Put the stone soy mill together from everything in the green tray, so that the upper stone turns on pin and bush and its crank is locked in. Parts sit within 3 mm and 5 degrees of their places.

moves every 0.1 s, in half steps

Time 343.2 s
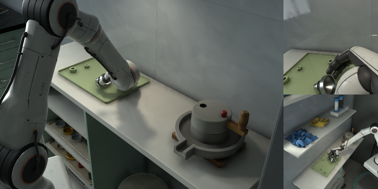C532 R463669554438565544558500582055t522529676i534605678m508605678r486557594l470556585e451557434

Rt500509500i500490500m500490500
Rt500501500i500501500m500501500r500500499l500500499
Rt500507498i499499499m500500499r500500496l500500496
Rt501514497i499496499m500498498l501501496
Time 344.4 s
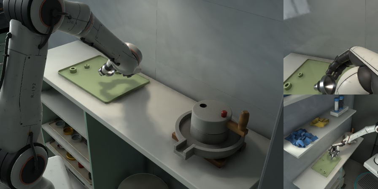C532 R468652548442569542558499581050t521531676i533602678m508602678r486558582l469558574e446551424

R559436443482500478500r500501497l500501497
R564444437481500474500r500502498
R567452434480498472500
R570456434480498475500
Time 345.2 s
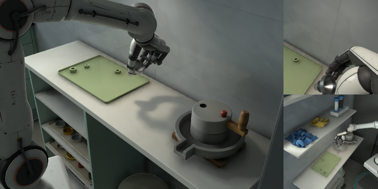C532 R499634520473594520559499581050t521531676i534603678m508602678r486560580l469559572e436545404

R572470430478498474500
R570474429478500474500
R570476432480500472500
R570478432478500474500
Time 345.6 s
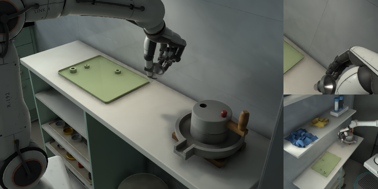C532 R516629504492599506559500581050t521531676i534603678m508602678r486560580l469559572e433545400

R572480430478500474500
R573482429478500474500
R570486429478500474500
R569488430480500472500
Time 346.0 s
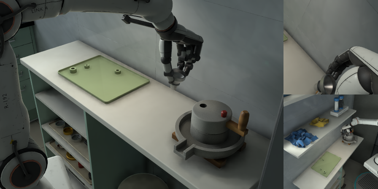C532 R532626489511599492560500580050t521531676i534603678m508602678r486560580l469559572e432545399

R572488430480500472500
R566494436482500478500
R559498443485500484500
R548504452489498488500
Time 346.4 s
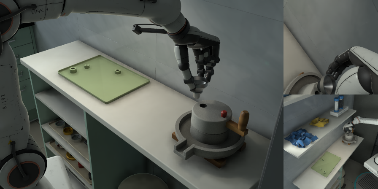C532 R547624475525595481560501580050t521531676i534603678m508602678r486560580l469559572e432545398

R535508464t502515497r499501499
R518512478497500497500
R507514490
hold
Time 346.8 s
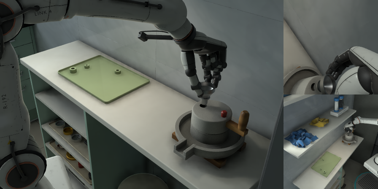C532 R551627472526594480559501581050t522531676i534603678m508602678r486561579l469559572e433545399

hold
R499498499
hold
R499500499501500499500
R496502496504500496500
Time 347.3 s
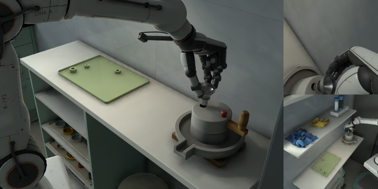C532 R551627472527594480559501581050t522531676i534603678m508602678r485561579l469559572e433545399

R495506494507500496500
R496508496506500497500
R497510497
R499508499
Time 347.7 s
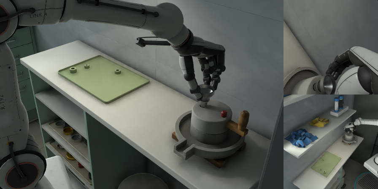C532 R550629471529594483559497580050t522531676i534603678m508602678r485561579l469559572e432545398

R499508499
R499508499
R499510499
R499510499
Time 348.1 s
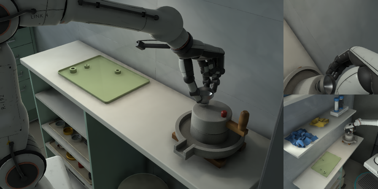C532 R550631471529594483559497580050t522531676i534603678m508602678r485561579l469559572e432545398

R500510497
R500508497
R499510499
R499510499
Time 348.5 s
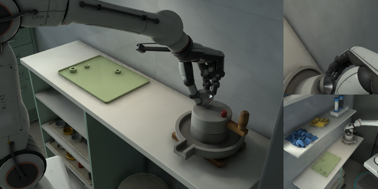C532 R550634471529594483559497580050t522531676i534603678m508602678r485561579l469559572e433545398

R499510499
R499508499
R499498499
hold
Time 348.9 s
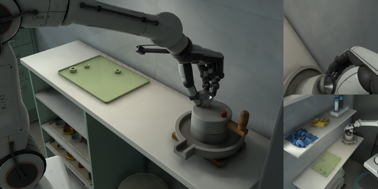C532 R550635471529594483559497580050t522531676i534603678m508602678r485561579l469559572e433545399

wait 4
Rt501510499i499494499m500495499
Rt500503500i500498500m500499500
Rt500499500i500501500m500501500
Rt500499500i500502500m500502500
Rt500498500i500502500m500502500
Rt500498500i500502500m500502500
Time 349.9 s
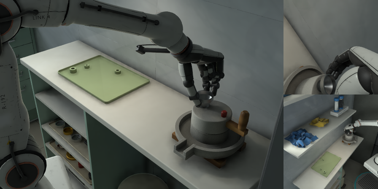C532 R550635471528594483559497580055t522528677i534605678m508604678r485561579l469559572e433545399

Rt500494500i500506500m500506500r500499502l500499502
Rt500493500i500507500m500507500r500498506l501498505
Rr500498505l501497508
Rr500498509l501499506
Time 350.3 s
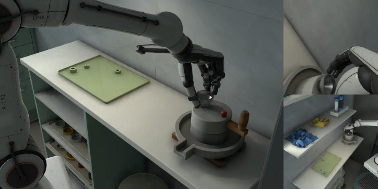C532 R550635471528594483559497580068t522522677i534612678m508611678r486559585l469556578e433545399

Rr500500506l500499503
Rt500499500r500500505l501500502
Rr500500503l501500502
Rr500500503l501500502
R500496497t500497500i500503500m501503500r500499502l500500502
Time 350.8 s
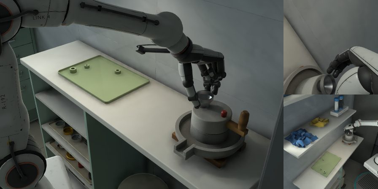C532 R550635471528594483559497580069t522521677i534612678m508612678r486558591l470556581e433545399

R500488497t500495500i500505500m501506500r500499502l500500502
R499476499
R499460499m500503500l501499502
R500450494501500501500
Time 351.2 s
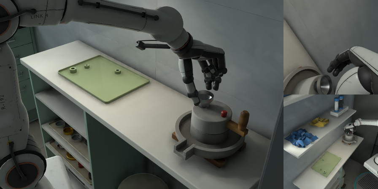C532 R550630471529594483559497580079t521516677i534617678m509617678r486557594l469556584e432545398

R502446479503502503500
R507452461505504506500
R513462435507506510500
R516472414509508513500
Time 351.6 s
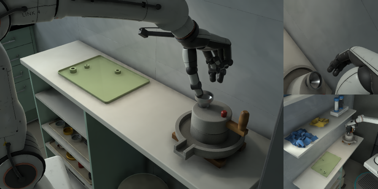C532 R551620463524596486561496579079t521516677i534617678m509617678r486557594l470555585e429544396

R519482400511510515500
R519492395509510516500
R519498392509510516500
R518502393511510517500
